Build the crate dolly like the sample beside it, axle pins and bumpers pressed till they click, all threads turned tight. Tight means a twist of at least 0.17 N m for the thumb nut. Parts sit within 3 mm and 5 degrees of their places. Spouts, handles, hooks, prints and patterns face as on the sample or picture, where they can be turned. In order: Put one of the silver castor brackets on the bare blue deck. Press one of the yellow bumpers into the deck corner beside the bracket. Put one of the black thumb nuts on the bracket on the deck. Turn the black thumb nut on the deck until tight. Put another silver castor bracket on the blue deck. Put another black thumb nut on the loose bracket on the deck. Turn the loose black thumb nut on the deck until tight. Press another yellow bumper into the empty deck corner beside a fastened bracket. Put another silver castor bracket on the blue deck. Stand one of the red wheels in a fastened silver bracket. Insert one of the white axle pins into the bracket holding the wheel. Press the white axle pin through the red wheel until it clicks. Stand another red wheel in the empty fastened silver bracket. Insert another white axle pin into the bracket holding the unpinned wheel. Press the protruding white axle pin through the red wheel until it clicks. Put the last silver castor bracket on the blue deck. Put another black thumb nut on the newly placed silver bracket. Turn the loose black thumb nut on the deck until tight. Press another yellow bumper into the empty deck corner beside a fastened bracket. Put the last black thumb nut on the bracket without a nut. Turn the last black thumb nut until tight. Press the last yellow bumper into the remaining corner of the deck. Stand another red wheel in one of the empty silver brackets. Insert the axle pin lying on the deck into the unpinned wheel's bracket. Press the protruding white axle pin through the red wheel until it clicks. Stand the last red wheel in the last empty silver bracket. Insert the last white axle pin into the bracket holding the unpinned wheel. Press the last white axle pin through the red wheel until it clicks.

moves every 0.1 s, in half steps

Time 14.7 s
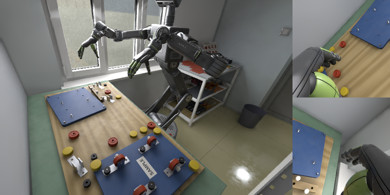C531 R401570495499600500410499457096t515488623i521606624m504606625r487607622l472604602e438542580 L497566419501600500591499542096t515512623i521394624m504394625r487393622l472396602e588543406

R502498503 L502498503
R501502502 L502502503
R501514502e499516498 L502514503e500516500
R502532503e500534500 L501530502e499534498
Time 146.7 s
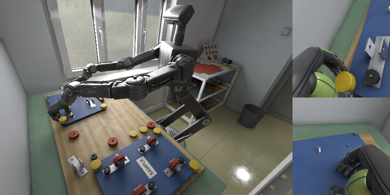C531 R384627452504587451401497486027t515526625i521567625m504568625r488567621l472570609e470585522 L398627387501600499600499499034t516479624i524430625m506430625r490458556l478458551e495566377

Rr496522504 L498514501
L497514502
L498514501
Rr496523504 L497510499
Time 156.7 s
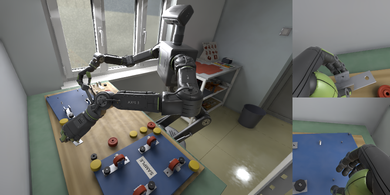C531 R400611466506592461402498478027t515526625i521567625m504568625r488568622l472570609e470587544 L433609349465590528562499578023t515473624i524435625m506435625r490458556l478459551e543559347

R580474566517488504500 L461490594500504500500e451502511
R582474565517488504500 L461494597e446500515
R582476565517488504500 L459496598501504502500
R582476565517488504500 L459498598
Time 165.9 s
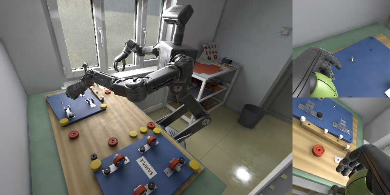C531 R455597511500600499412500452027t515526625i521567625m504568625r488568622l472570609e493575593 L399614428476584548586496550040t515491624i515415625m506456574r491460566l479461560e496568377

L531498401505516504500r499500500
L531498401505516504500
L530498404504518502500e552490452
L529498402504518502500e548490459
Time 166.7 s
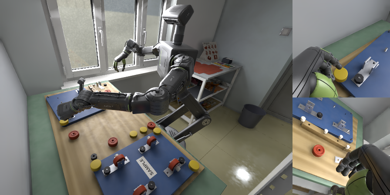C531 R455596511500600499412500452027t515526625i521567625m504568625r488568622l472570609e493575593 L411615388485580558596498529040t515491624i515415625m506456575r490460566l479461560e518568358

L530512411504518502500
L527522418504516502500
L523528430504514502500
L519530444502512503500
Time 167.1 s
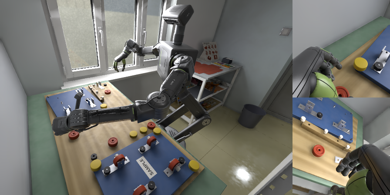C531 R455596510500600499412500452027t515526625i521567625m504568625r488568622l472570609e493575593 L417620368491577563599499516040t515491624i515415625m506456575r490460566l479461560e519574359

L515528460501508502500
L510522475501506502500
L506512487
hold
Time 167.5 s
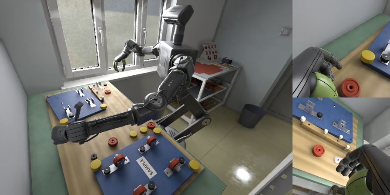C531 R455597510500600499412500452027t515526625i521567625m504568625r488568622l472570609e493575593 L419624363492576564599500513040t515491624i515415625m506456575r490460566l479461560e516577361

hold
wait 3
L499496503
hold
hold
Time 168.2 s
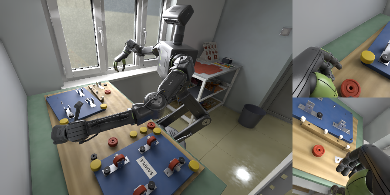C531 R455596510500600499412500452027t515526625i521567625m504568625r488568622l472570609e493575593 L419624363492577564599500513040t515491624i515415625m506456575r490460566l479461560e516576361

hold
L501506506
L502514511
L502524515
L503530517
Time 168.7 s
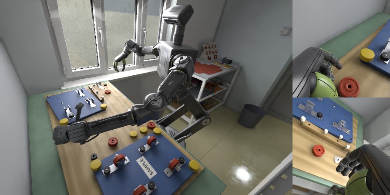C531 R455596510500600499412500452027t515526625i521567625m504568625r488568622l472570609e493575593 L419626365492577564599500513040t515491624i515415625m506456575r490460566l479461560e516578362

L502532518500498500500
L500528516
L500520512
L500512507
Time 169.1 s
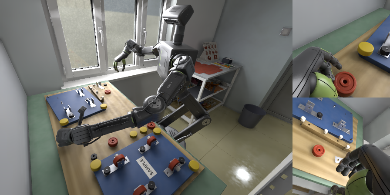C531 R455597510500600499412500452027t515526625i521567625m504568625r488568622l472570609e493575593 L418634368492577564599500514040t515491624i515415625m506456575r490460566l479461560e516581363

L500506504
hold
L503498501
Lt500495500i500505500
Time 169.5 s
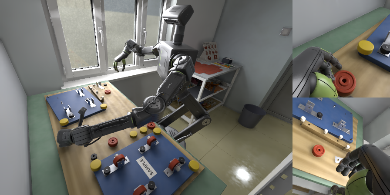C531 R455597510500600499412500452027t515526625i521567625m504568625r488568622l472570609e493575593 L418635369492577564599500514040t515491624i515415625m506456575r490460566l479461560e516582364

hold
Li500505500
Lt500496500i500505500
Li500505500
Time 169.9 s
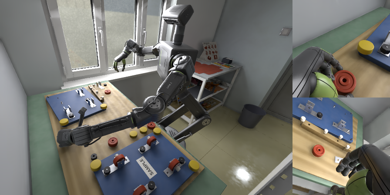C531 R455597510500600499412500452027t515526625i521567625m504568625r488568622l472570609e493575593 L418635369492577564599500514031t515485624i515422625m506456575r490460566l479461560e516582364

Lt500497500i500505500
Lt500496500i500505500
Lt500498500i500502500l500500499
Lt501491499i501508499m500500498r500500498l500500498
Lt501485497i501515497m500500497r500500497l501500497
Lt501483497i501517497m500500497r500500497
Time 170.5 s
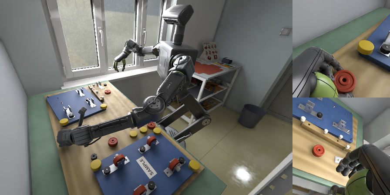C531 R455597510500600499412500452027t515526625i521567625m504568625r488568622l472570609e493575593 L418635368492577564599500514027t515482624i515425625m506456572r490460564l479461558e516582364

Lt501482497i502518496m500500497r500500497l501499497
Lm500500497r500500497
Lm500500497r500500497l500500498
Lm500500497r500500497l500500498
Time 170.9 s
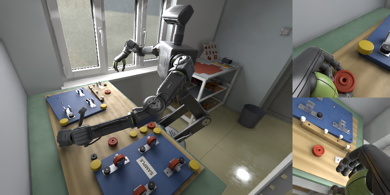C531 R455597510500600499412500452027t515526625i521567625m504568625r488568622l472570609e493575593 L418635368492577564599500514027t515482624i516426625m506456569r490460561l479460555e516582364

L501494502
L501486502m500500497r500499497l500499498
L502474503498500501500
L500464504497502502500m500500497l500499498e508478486
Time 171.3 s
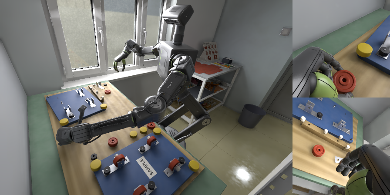C531 R455597510500600499412500452027t515526625i521567625m504568625r488568622l472570609e493575593 L418632369491577563599500513027t515482624i516426625m506456565r490459558l478459553e517581363

L499456506494504501500
L496448512490506504500m500499498r500499499l500499499
L493448519483508506500
L489450528476510507500
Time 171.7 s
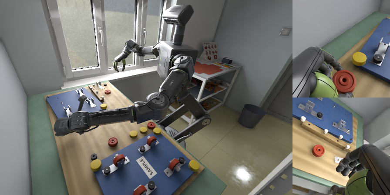C531 R455596510500600499412500452027t515526625i521567625m504568625r488568622l472570609e493575593 L417622371492583555600504508027t515482624i516426625m506455563r490459557l478458551e518575359

L485456533473512510500r500498499
L483464534471514511500
L482470537470516512500
L482478537467516511500
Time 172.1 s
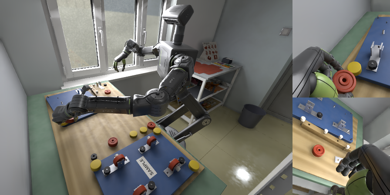C531 R455597510500600499412500452027t515526625i521567625m504568625r488568622l472570609e493575593 L413616378490592537599513495027t515482624i516426625m506455563r490457556l478458551e517570359

L482484537467516511500
L485490537470516512500
L485494537470514512500e485486507
L484496535470514512500e482484509
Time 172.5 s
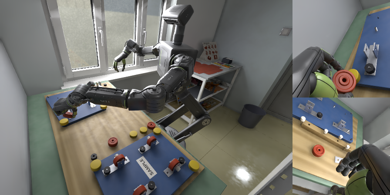C531 R455596510500600499412500452027t515526625i521567625m504568625r488568622l472570609e493575593 L409615385485598515596518480027t515482624i516426625m506455563r490457556l478458551e514567360

L484496535470516512500
L485498537469516510500
L484496535467514511500
L485498537468514513500
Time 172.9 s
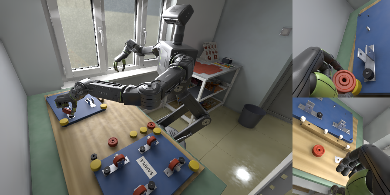C531 R455597511500600499412500452027t515526625i521567625m504568625r488568622l472570609e493575593 L405615391479598496592519467027t515482624i516426625m506455563r490457556l478458551e510565363

L484498535470516512500
L484498535469516510500
L486498534469514510500
L487498536470514512500
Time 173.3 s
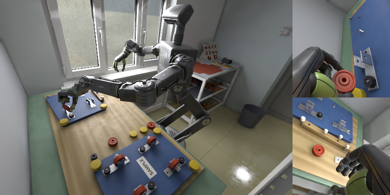C531 R455597511500600499412500452027t515526625i521567625m504568625r488568622l472570609e493575593 L400614398468591474585516450027t515482624i516426625m506455563r490457556l478458551e505565366

L486500534468516513500
L486500534467516511500
L486500534469514510500
L485500533470514512500
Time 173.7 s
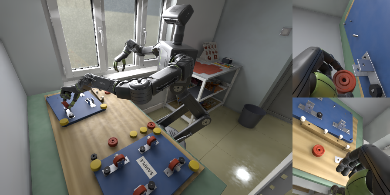C531 R455597511500600499412500452027t515526625i521567625m504568625r488568622l472570609e493575593 L396614405457580458578509438027t515482624i516426625m506455563r490457556l478458551e501566371

L487500532470516512500e479498522
L489500528473514510500
L490496525476510507500
L493498519483508506500
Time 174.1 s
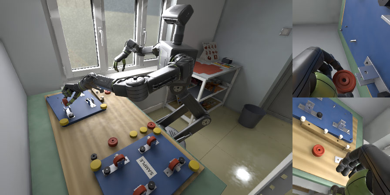C531 R455597511500600499412500452027t515526625i521567625m504568625r488568622l472570609e493575593 L393614411447567448571501429027t515482624i516426625m506455563r490457556l478458551e497566375

L496496512487506506500
L500498504
L501498502498502501500
hold
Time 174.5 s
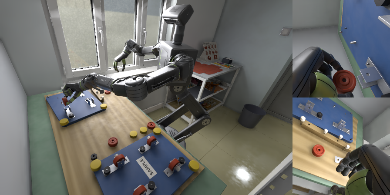C531 R455597511500600499412500452027t515526625i521567625m504568625r488568622l472570609e493575593 L392614412445564447569499428027t515482624i516426625m506455563r490457556l478458551e496566377

Lt502482497
hold
hold
L503498498
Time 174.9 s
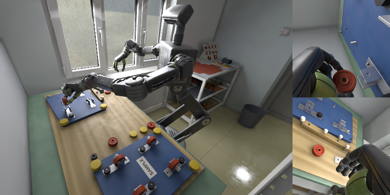C531 R455597511500600499412500452027t515526625i521567625m504568625r488568622l472570609e493575593 L392614412445564447569499428027t516482624i516426625m506455563r490457556l478458551e496566377

hold
hold
hold
L502504496
L504508495498498501500
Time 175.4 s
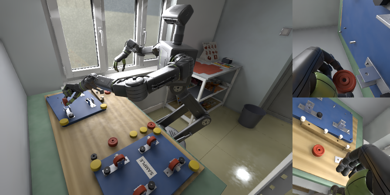C531 R455597511500600499412500452027t515526625i521567625m504568625r488568622l472570609e493575593 L393615411445564447569499428027t516482624i516426625m506455563r490457556l478458551e496567376

L504510495
L503510498498500501500
L503510498
L502510499
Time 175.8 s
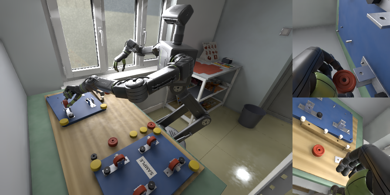C531 R455597511500600499412500452027t515526625i521567625m504568625r488568622l472570609e493575593 L393618411445563446570499428027t516482624i516426625m506455563r490457556l478458551e496568376

L502512499
L503518501
L503524501
L503526501
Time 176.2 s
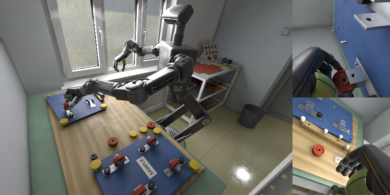C531 R455597511500600499412500452027t515526625i521567625m504568625r488568622l472570609e493575593 L393622411445563446570499428027t516482624i516426625m506455563r490457556l478458551e496571377

L502524499
L502520499
L503514501
L501506502t501486498i501513498
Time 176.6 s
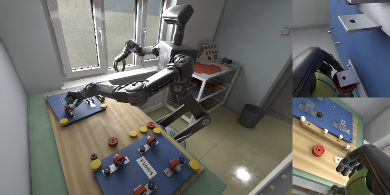C531 R454597511500600499412500452027t515526625i521567625m504568625r488568622l472570609e493575593 L393627411445563446570499428027t516482624i516426625m506455563r490457556l478458551e497574378

L502502499t500495499i500505499
Lt500501500i500499500
Lt500503500i500497500
Lt500505500i500495500
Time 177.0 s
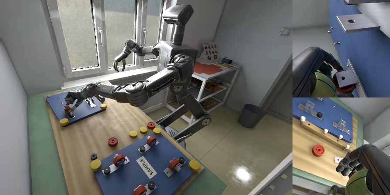C531 R455597511500600499412500452027t515526625i521567625m504568625r488568622l472570609e493575593 L393627411445563446569499428031t515485624i515423625m506455563r490457556l478458551e497574378

Lt500506500i500493500m500501505r500502504l501502502
Lt500504500i500496500m500502507l500501502
Lt500501500m500501507r500502507l500502505
Lm500500506r500500504l500500504
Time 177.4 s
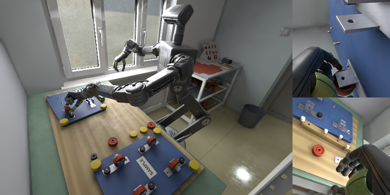C531 R455597511500600499412500452027t515526625i521567625m504568625r488568622l472570609e493575593 L393627411445563446569499428037t515489624i515418625m506457570r490459562l478460555e497574378

Lr500500504l501500502
Lm500500503l501500502
Lr500500502l500500502
Lr500500502
L503496501l500500502
L505488504r500501501
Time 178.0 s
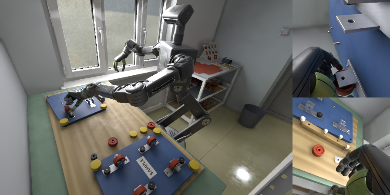C531 R455597511500600499412500452027t515526625i521567625m504568625r488568622l472570609e493575593 L393627411445563446569499428037t515489624i515418625m506457574r490459566l478460559e497574378

L509478506
L513468511l501501500
L519460516t500494500i500506500
L528458527498498501500t500488500i500512500e499482494
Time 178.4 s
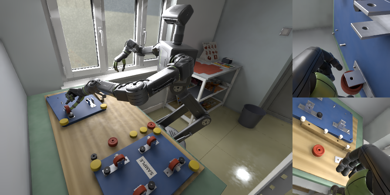C531 R455597511500600499412500452027t515526625i521567625m504568625r488568622l472570609e493575593 L395622413445563446569499428036t515489624i515418625m506457574r490460566l479461559e497572377

L538464535t500488500i500511500e498488497
L548476548497496502500t500497500i500503500e498498501
L556486557496494505500t500492498i500508498m500500498r500499498l500500499e497508507
L565496568496492505500t500501500i500502500m500499500r499500500l500500501e490514518
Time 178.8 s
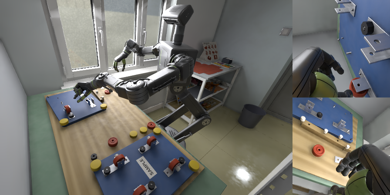C531 R455597511500600499412500452027t515526625i521567625m504568625r488568622l472570609e493575593 L405616423445561443572499430019t515477624i515430625m506457574r490460566l479461559e497571376

L570502572493492504500t500494499i500507499m500500499r500500499l500500499
L572506575493492504500t500501501i500498501m500500501r500500501l500500501
L574508574493492504500t500495499i500504499r500499500l500500499
L573506573494492506500t499502501i499497501r500500501l500500501
